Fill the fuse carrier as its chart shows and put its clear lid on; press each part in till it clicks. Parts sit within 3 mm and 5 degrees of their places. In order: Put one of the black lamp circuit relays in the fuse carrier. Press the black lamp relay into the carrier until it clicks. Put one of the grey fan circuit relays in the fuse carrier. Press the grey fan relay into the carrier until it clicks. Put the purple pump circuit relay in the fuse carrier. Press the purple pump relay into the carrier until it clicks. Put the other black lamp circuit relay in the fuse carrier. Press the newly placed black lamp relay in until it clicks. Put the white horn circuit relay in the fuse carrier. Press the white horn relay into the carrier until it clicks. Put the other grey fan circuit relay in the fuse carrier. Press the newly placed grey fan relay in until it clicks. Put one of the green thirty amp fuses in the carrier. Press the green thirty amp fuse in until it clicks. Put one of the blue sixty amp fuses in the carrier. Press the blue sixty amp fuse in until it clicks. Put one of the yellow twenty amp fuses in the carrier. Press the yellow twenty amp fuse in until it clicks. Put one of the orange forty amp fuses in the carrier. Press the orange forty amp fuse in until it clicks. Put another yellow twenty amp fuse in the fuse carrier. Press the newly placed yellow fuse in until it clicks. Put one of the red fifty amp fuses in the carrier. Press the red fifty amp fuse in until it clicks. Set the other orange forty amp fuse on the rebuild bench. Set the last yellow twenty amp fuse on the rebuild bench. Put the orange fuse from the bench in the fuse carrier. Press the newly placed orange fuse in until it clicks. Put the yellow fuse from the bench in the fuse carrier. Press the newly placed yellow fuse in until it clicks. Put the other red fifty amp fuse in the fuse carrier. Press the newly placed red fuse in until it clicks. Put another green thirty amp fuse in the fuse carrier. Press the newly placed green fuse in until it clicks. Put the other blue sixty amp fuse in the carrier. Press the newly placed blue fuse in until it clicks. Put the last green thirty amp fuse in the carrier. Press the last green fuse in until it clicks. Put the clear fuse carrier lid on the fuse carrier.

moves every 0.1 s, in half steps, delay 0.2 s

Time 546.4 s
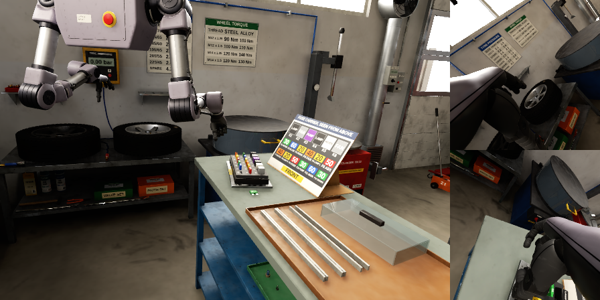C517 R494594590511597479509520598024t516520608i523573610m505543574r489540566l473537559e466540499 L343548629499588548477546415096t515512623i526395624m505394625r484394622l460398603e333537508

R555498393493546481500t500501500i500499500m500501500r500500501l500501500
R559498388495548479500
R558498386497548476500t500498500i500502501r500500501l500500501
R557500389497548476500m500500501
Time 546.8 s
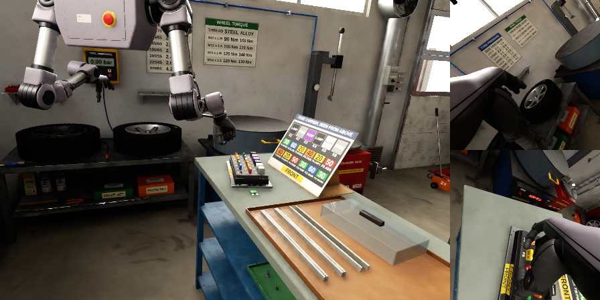C517 R505594571514595472540521589019t516523608i523570609m505543573r489540565l473538558e471534484 L343548629499588548477546415096t515512623i526395624m505394625r484394622l460398603e333537508

R556502387496548474500
R553508389498546474500
R553516391502546473500
R555532395504546475500
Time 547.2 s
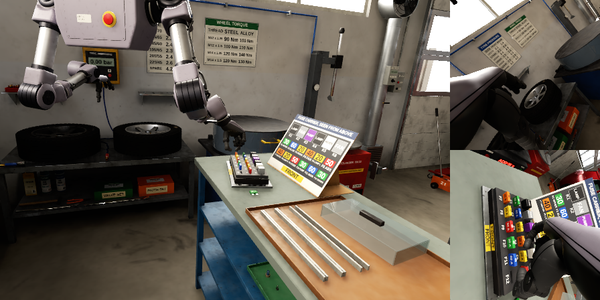C517 R517593547518592464571513569022t515521608i523572610m505544574r489540566l473538559e477524470 L343548629500588548477546415096t515512623i526395624m505394625r484394622l460398603e333537508

R557548403505546477500
R551564420506540483500
R545576435506536487500
R538574452507528491500
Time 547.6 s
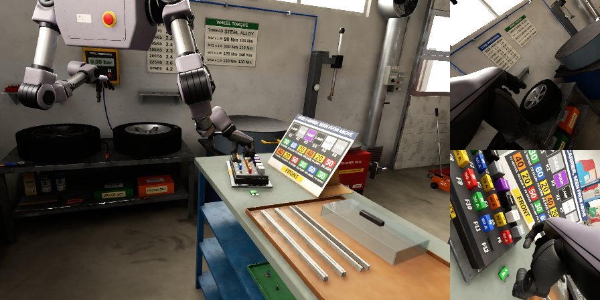C517 R528599526521589460590498543023t515521608i523572610m505544574r489540566l473538559e480518463 L343548629499588548477546415096t515512623i526395624m505394625r484394622l460398603e333537508

R528562468507522495500
R516536484504512497500
R507516493
hold
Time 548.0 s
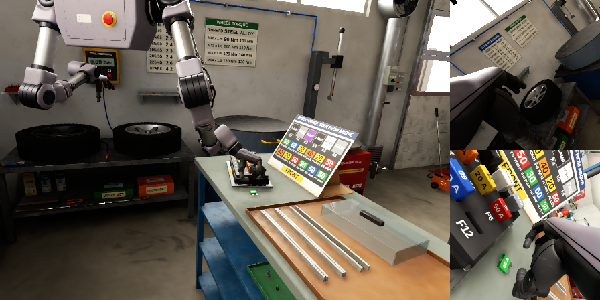C517 R536613515519590460597490523023t515521608i523572610m505544574r489540566l473538559e480522468 L343548629499588548477546415096t515512623i526395624m505394625r484394622l460398603e333537508

hold
hold
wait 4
R500514500500514500500
R500530502500526500500
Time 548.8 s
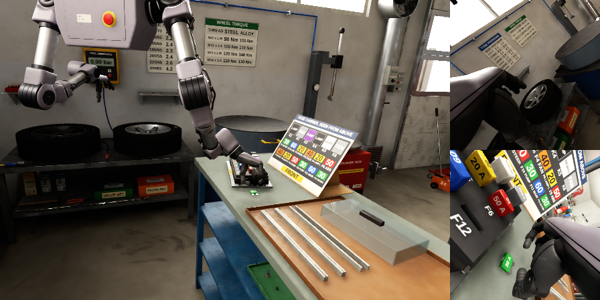C517 R537615514519590460597489521023t515521608i523572610m505544574r489540566l473538559e480523469 L343548629499588548477546415096t515512623i526395624m505394625r484394622l460398603e333537508

R499536506502520502500
R499534506
R500528502500502500500
R498524502
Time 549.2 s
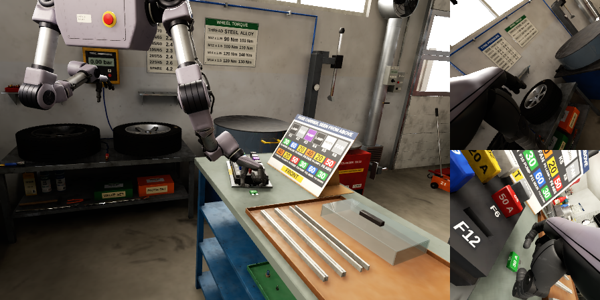C517 R537620514513590459599490509023t516521608i523572610m505544574r489540566l473538559e479527475 L343548629499588548477546415096t515512623i526395624m505394625r484394622l460398603e333537508

R498516502
R500510498
R502506498
Rt501500501
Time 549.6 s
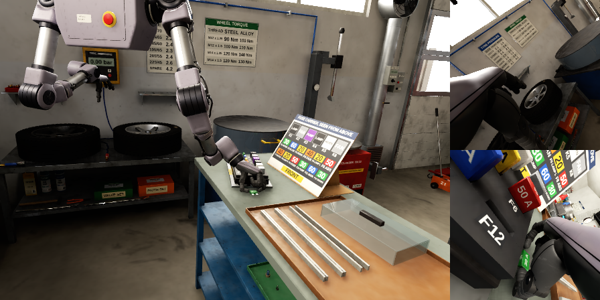C517 R537625515513590459599490508022t515521608i523572610m505544574r489540566l473538559e477530478 L343548629499588548477546415096t515512623i526395624m505394625r484394622l460398603e333537508

hold
Rt501500502
Rt501501501i500499500
Rt501505501i500495500
hold
Ri499495500
Ri499496501
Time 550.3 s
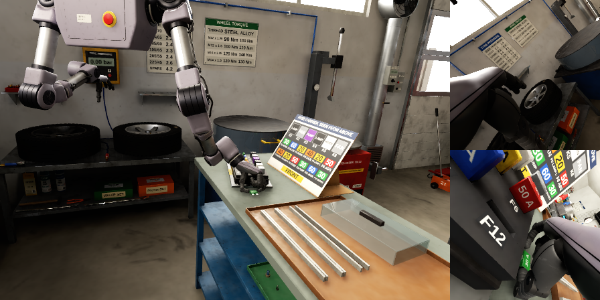C517 R537625515513590459599490508021t514521607i523570609m505544574r489540566l473538559e477530479 L343548629499588548477546415096t515512623i526395624m505394625r484394622l460398603e333537508

Ri499496501
Rt501498500i500499500
Rt502501500i500498499m500500498r500500498l500500499
Rt502504499i500496498m500500497r500500497l500500497
Rt502505499i500495498m500500497r500500497
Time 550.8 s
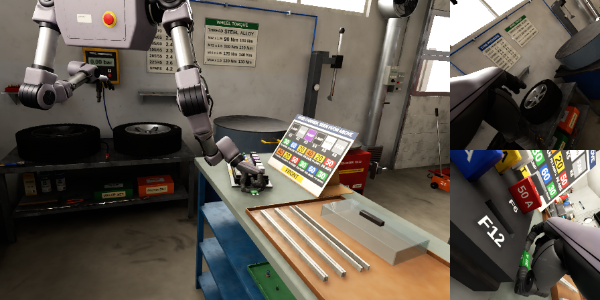C517 R537625515513590459599489509016t514524608i523565610m505544574r489540566l473538559e477530479 L343548629499588548477546415096t515512623i526395624m505394625r484394622l460398603e333537508

Rt501506499i499493498m500500497r500500497
R500500500m500500497r500500497l500500498
R500492500m500500497r500500497l500500498
R498482498m500500497r500500497l500500498
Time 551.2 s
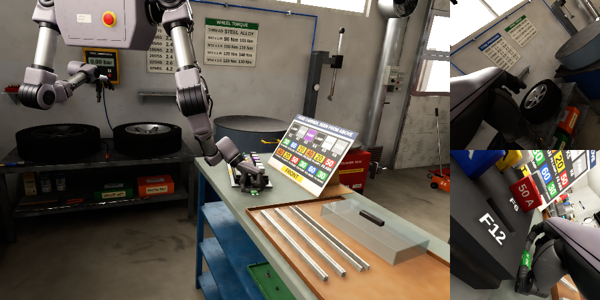C517 R537625515513590459599490508014t514526607i523565609m505544571r489540563l473538557e477530479 L343548629499588548477546415096t515512623i526395624m505394625r484394622l460398603e333537508

R500470498t502503499i500495498m500500497r500501497l500501498
R500460500t501501500i500497499m500500497l500501498
R500456502r500501499
R500468500
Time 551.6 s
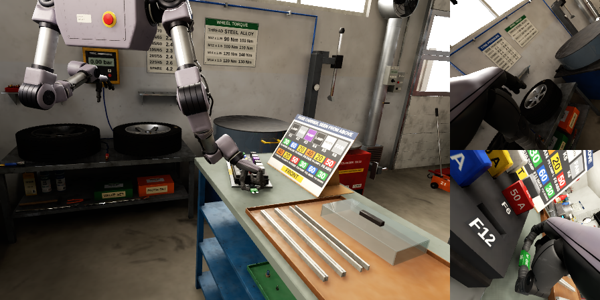C517 R537622514513590459599490508014t514526608i522564610m505544567r488541559l473538554e478528476 L343548629499588548477546415096t515512623i526395624m505394625r484394622l460398603e333537508

Rt500502499m500500501r500500501
hold
hold
R498496500490492503500t501504498i500494497l500500501
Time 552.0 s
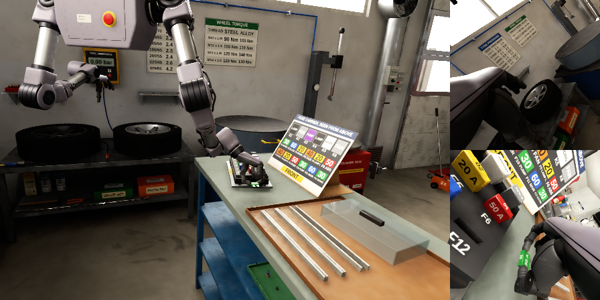C517 R537616515513590459599490509014t515525609i522565610m505544565r488541558l473539553e480525472 L343548629499588548477546415096t515512623i526395624m505394625r484394622l460398603e333537508

R496492501481484507500t501508497i499491496m500500499r500501499
R494490503475478508500m500501498r500501498l500501499
R494490503473476510500t501509497i499490496
R492488501473474510500m500501498r500501498l500501498
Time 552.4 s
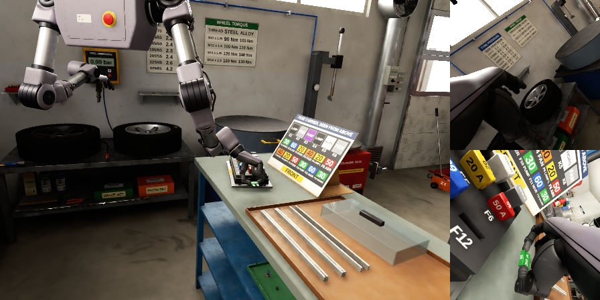C517 R536615514513588454599492514014t515526608i522564609m505544566r488542559l473539553e480525473 L343548629499588548477546415096t515512623i526395624m505394625r484394622l460398603e333537508

R492488499473474510500
R492488499471476510500
R492488501471476510500
R492488503471476510500
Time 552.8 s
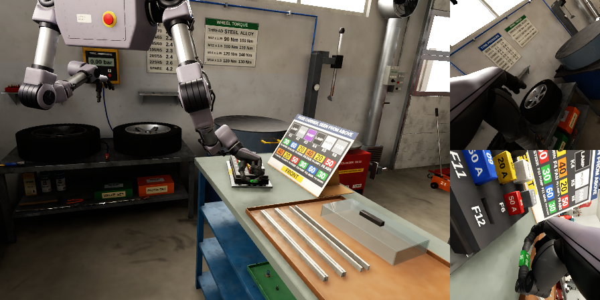C517 R535612514517578440595504532014t514526608i522564610m505545564r488543556l472540552e479525473 L343548629499588548477546415096t515512623i526395624m505394625r484394622l460398603e333537508

R492488499471474510500
R492488501471474512500
R494488499471476512500
R492490501471476512500
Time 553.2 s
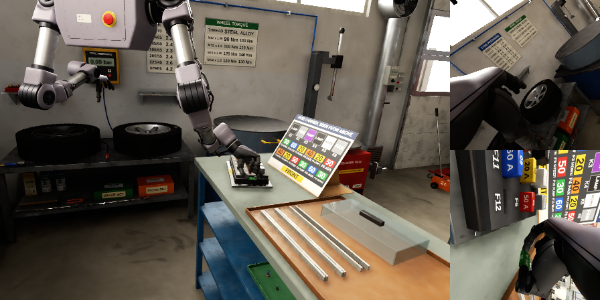C517 R534609514524566429587518546014t514526608i522564610m505545563r488543556l472540551e478526473 L343548629499588548477546415096t515512623i526395624m505394625r484394622l460398603e333537508

R492490501471476512500
R492490501471476512500
R492490501471476512500
R492490503471476512500
